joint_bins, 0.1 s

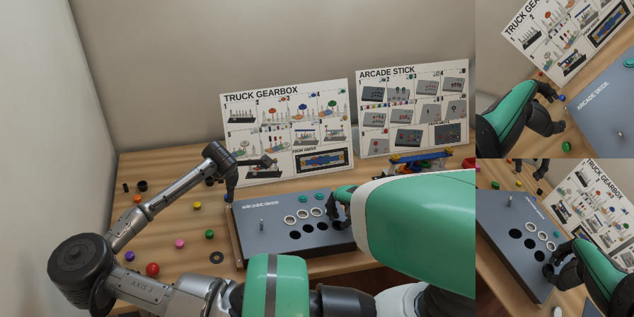R joints 104 33 -104 116 -124 52 -121, 462 38 73, 4 3 -100, 79 61 5, 18, tips 15 31 123, 23 64 125, 6 63 125, -10 41 65, -22 39 59. L joints 73 82 -63 120 62 -68 48, 498 329 120, 0 0 -100, -99 -12 0, 48, tips 15 -15 124, 24 -78 126, 6 -78 125, -9 -40 66, -21 -39 60. Torso joints 240. Base. Camera -183 212 789, 77 11 -63, 12 -99 -2

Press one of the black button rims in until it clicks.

127 128 128 128 127 128 128 41 128 129 128 128 127 128 128 128 128 128 128 128 128 128 128 128 128 128 128 128 128 128 126 128 128 128 128 128 128 128 128 128 128 128 128 128 128 128 128 128 128 128
